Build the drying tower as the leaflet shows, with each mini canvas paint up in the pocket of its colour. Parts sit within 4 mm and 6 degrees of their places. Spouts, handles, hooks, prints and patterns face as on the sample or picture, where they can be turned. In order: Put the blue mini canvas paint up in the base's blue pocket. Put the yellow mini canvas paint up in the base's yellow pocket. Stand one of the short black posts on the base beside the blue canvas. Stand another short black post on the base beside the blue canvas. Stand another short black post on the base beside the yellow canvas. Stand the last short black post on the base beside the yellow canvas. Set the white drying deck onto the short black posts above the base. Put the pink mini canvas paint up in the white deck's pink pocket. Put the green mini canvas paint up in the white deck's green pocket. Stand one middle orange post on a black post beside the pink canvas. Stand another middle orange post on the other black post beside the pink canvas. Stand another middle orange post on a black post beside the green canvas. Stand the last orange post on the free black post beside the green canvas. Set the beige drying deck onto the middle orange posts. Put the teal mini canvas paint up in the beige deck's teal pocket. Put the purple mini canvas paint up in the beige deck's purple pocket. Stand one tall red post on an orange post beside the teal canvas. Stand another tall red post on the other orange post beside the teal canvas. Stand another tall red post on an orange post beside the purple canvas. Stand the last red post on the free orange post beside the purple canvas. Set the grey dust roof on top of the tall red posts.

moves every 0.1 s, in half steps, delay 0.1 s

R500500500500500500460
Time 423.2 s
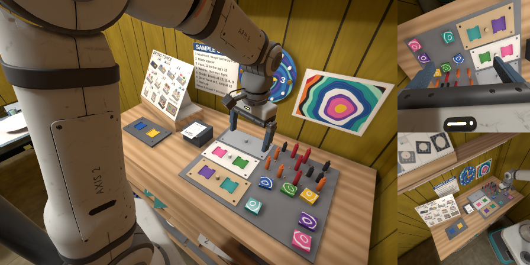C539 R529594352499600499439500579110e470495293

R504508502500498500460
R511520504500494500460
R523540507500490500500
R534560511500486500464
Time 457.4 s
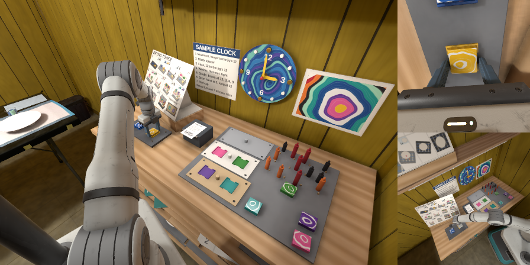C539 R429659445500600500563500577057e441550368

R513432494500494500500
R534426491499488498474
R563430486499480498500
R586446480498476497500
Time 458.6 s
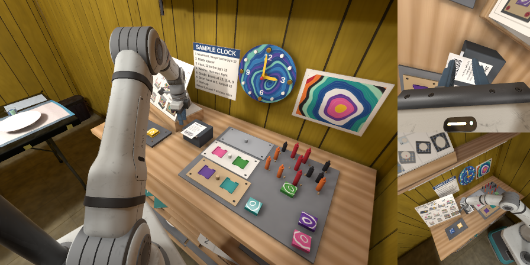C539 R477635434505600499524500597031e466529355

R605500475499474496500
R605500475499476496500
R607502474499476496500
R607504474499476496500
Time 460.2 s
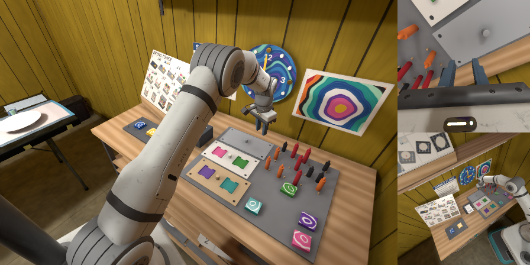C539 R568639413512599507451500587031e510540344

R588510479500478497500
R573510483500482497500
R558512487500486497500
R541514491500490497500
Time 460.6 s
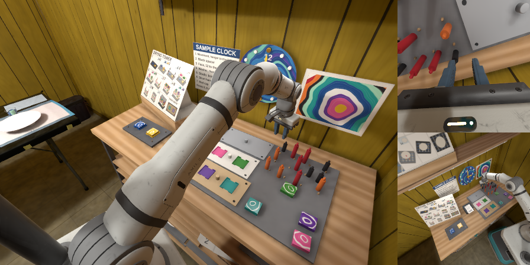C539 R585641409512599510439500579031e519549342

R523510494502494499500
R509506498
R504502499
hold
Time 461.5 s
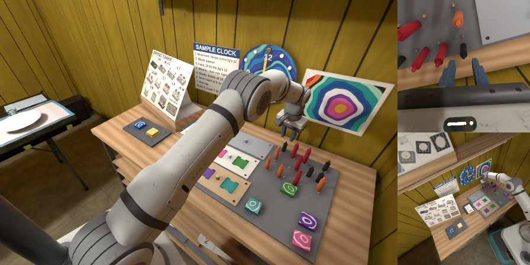C539 R590644408512599511436500577031e521552342

R504550505
R502550503
R500544500
R500536500
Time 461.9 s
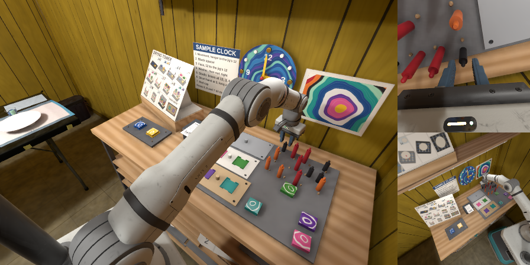C539 R591654409513599510436501576031e523559344

R499526498
R500514500
hold
hold
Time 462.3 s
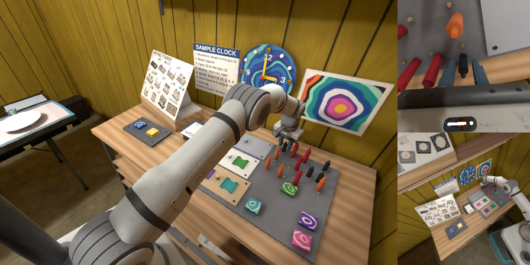C539 R591659409513599510436501577031e523561344

R499500498502500499469
hold
R500498500500500500500
hold
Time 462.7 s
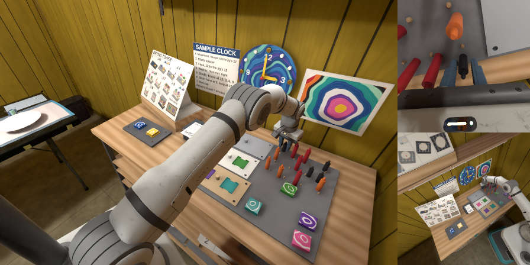C539 R591659409514598511436500577018e523560344

R500500500
hold
hold
hold
R499484498
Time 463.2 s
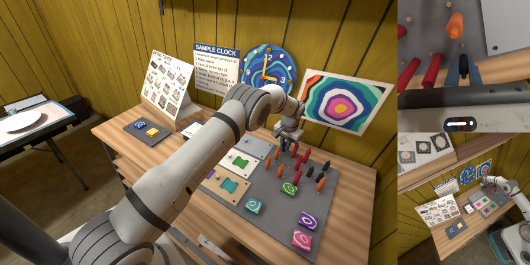C539 R591659409513599511436501577016e523560344

R497464500500498500500
R482442504500494500500
R466430509500490500500
R441430516500486500500
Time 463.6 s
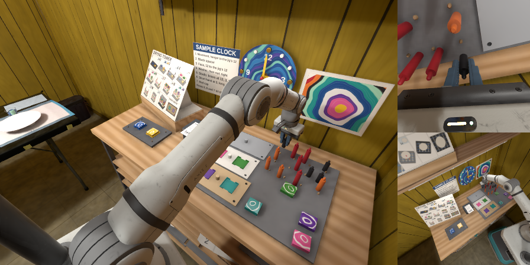C539 R588648410513598511433500574016e520552343

R418438522498484501500
R403452526498482501500
R399462527500482500500
R397470528500484500500
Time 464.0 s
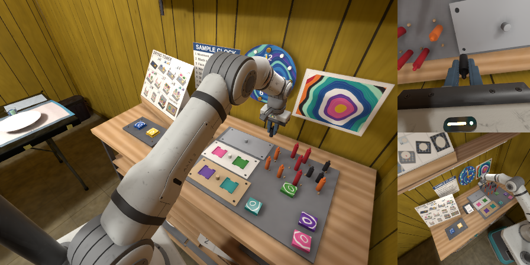C539 R569637415512599513424501565016e509538343

R397476528500484500500
R396482529500482500500
R394484528500482503500
R394486528500482503500
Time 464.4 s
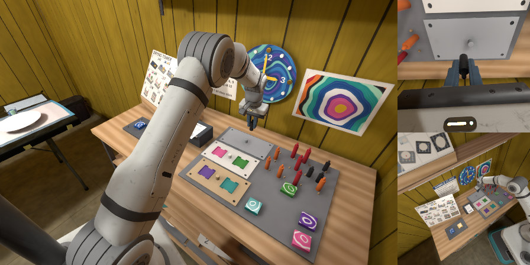C539 R546633421510599514416501555016e497530344

R396490529500482500500
R394492530500482500500
R393494529500482500500
R393494529501482502500
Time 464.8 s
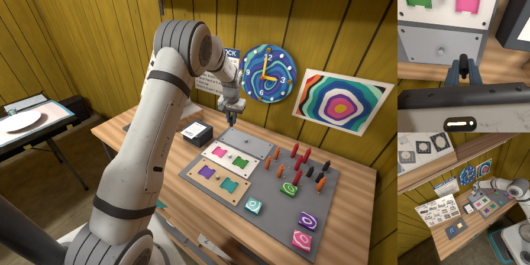C539 R524631427508599515410501543016e486525346

R393494529501482502500
R394494528498484501500
R394494528500484500500
R394496528500482500500
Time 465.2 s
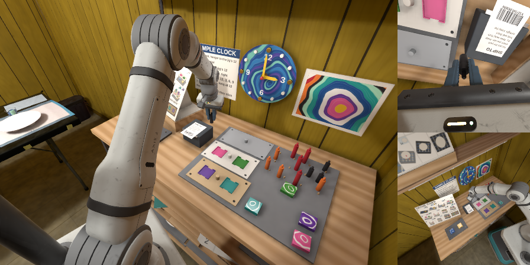C539 R501630433506599516405501531016e475523348

R393496529500482500500
R393496529501482502500
R393496529500482503500
R394496528498482501500
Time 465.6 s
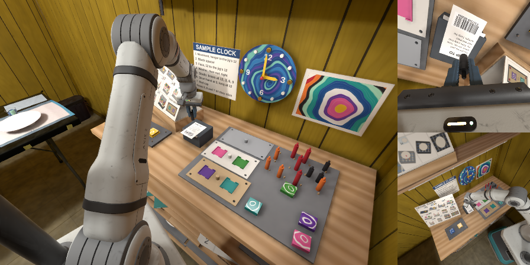C539 R478629439504599517402501518016e465524350

R394496528500482500500
R393496529501482502500
R394494528501484502500
R394498528500484500500
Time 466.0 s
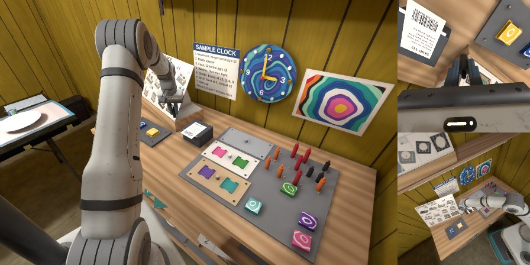C539 R455628445501599517400500506016e455526353

R394498528500482500500
R393498529501482502500
R393500529501482502500
R394504528500482500500
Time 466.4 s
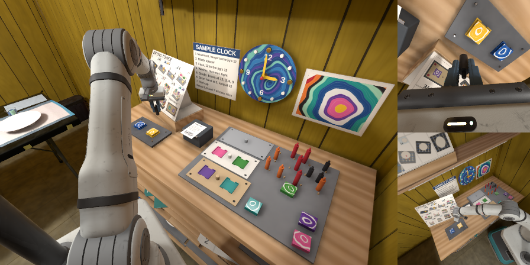C539 R432628451499599517400500492016e445532357

R394506528500482500500
R394510528501482502500
R394514528501482502500
R396520526500482500500
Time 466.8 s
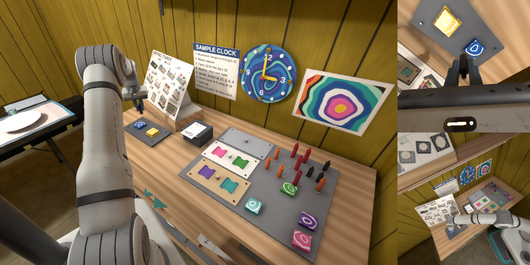C539 R410630457497599517402500479016e434542362

R400526525500484500500
R413536523501484502500
R430544517501486502500
R454548513501490502500
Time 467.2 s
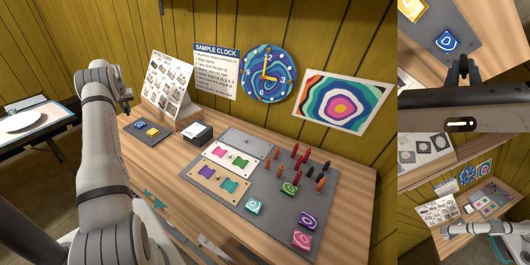C539 R391638462495599516405500468016e424558367

R475544507500492500500
R490532503
R497518500
R502510499
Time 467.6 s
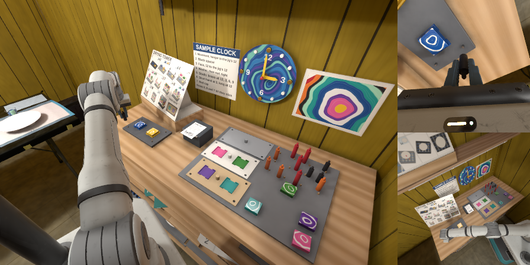C539 R388645463494599516407500464016e422565369

hold
hold
R500500500
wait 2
R500510500
R500520500
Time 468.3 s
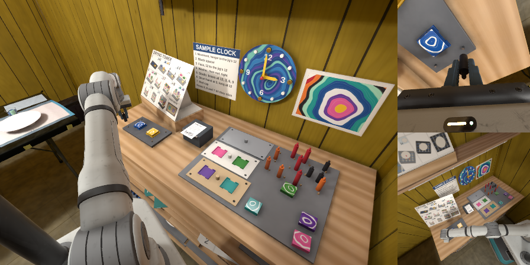C539 R388646463494599516406500465016e422565369

R500528500501498502500
R500528500
R500526500
R500522500
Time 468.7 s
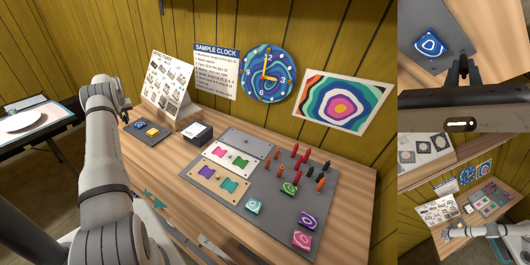C539 R388652463493598516407500464016e422567370

R500516500
R500510500
R500508500
R500510500
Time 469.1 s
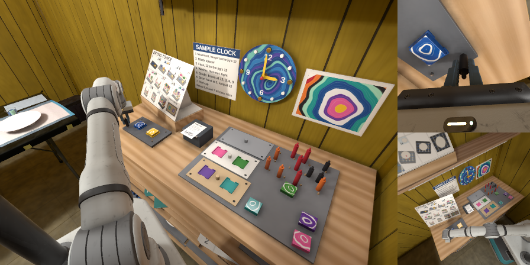C539 R388655463493598516407500464016e422569370

R500512500
R500514500
R500520500
R500522500
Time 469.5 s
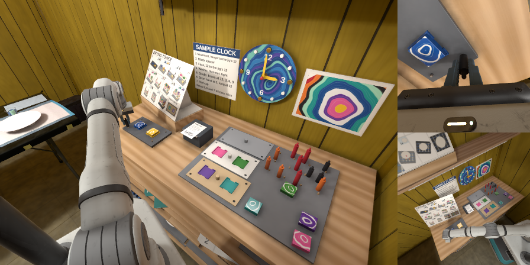C539 R388656463493598517407500464016e422570370

R500524500
R500528500
R500532500
R500534500
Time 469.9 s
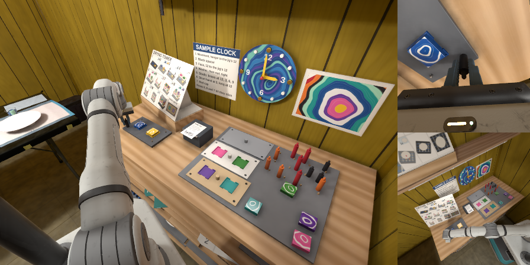C539 R388657463493598517407500464016e422570370

R500534500
R500538500
R500544500
R500548500
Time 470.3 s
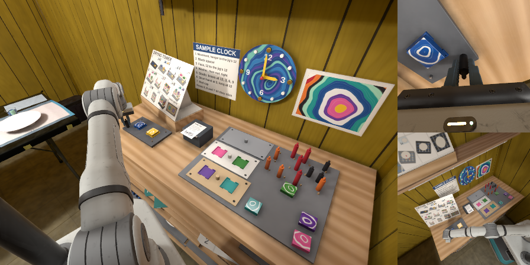C539 R388657463493598517407500464016e422571371

R500550500
R500554500
hold
hold
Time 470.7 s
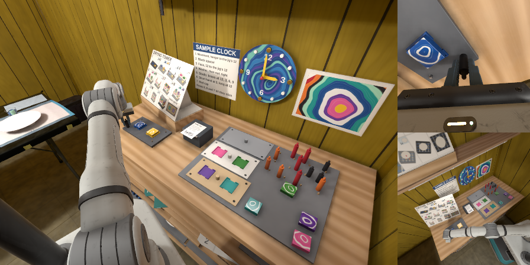C539 R388657463493598518407500464016e422571371

R500540500
R500526500
R502514499
R500504497
